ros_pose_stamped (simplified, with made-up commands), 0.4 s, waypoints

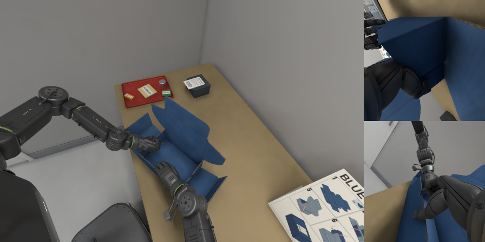R 438 -47 915, 3 43 -90, 6 90 43, 54, tips 12 6 104, 18 72 105, 3 73 105, -10 73 102, -23 75 92. L 534 108 879, 87 20 -46, -10 97 24, 0, tips 14 -28 92, 17 -40 90, 6 -38 52, -8 -36 47, -18 -35 43. Base. Camera 351 -240 1571, 40 42 -81, 75 -66 2
right_pose: {position: {x: 0.4381, y: -0.0472, z: 0.9155}, orientation: {x: 0.033, y: 0.975, z: 0.219, w: 0.008}}
right_gripper: {position: 0.0541}
right_thumb: {thumb_x: 0.0125, thumb_y: 0.0058, thumb_z: 0.1042}
right_index: {index_x: 0.0175, index_y: 0.0721, index_z: 0.1054}
right_middle: {middle_x: 0.0032, middle_y: 0.0728, middle_z: 0.1053}
right_ring: {ring_x: -0.0105, ring_y: 0.0731, ring_z: 0.1022}
right_little: {little_x: -0.0235, little_y: 0.0752, little_z: 0.0917}
left_pose: {position: {x: 0.5337, y: 0.1077, z: 0.8793}, orientation: {x: 0.017, y: 0.853, z: 0.128, w: 0.505}}
left_gripper: {position: 0.0000}
left_thumb: {thumb_x: 0.0135, thumb_y: -0.0277, thumb_z: 0.0922}
left_index: {index_x: 0.0166, index_y: -0.0400, index_z: 0.0895}
left_middle: {middle_x: 0.0055, middle_y: -0.0380, middle_z: 0.0525}
left_ring: {ring_x: -0.0084, ring_y: -0.0363, ring_z: 0.0471}
left_little: {little_x: -0.0181, little_y: -0.0347, little_z: 0.0431}
base: {forward: 0.0000, left: 0.0000, turn_left: 0.000}

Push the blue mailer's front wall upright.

right_pose: {position: {x: 0.4203, y: -0.0491, z: 0.9366}, orientation: {x: 0.033, y: 0.975, z: 0.218, w: 0.008}}
right_thumb: {thumb_x: 0.0125, thumb_y: 0.0066, thumb_z: 0.1043}
right_index: {index_x: 0.0175, index_y: 0.0723, index_z: 0.1054}
right_middle: {middle_x: 0.0032, middle_y: 0.0735, middle_z: 0.1053}
right_ring: {ring_x: -0.0105, ring_y: 0.0729, ring_z: 0.1022}
right_little: {little_x: -0.0233, little_y: 0.0755, little_z: 0.0921}
left_pose: {position: {x: 0.5325, y: 0.1087, z: 0.8742}, orientation: {x: 0.018, y: 0.844, z: 0.132, w: 0.519}}
left_thumb: {thumb_x: 0.0156, thumb_y: -0.0473, thumb_z: 0.0786}
left_index: {index_x: 0.0197, index_y: -0.0269, index_z: 0.0803}
left_middle: {middle_x: 0.0054, middle_y: -0.0380, middle_z: 0.0533}
left_ring: {ring_x: -0.0088, ring_y: -0.0349, ring_z: 0.0475}
left_little: {little_x: -0.0175, little_y: -0.0339, little_z: 0.0436}
base: {forward: 0.0000, left: -0.0001, turn_left: 0.000}
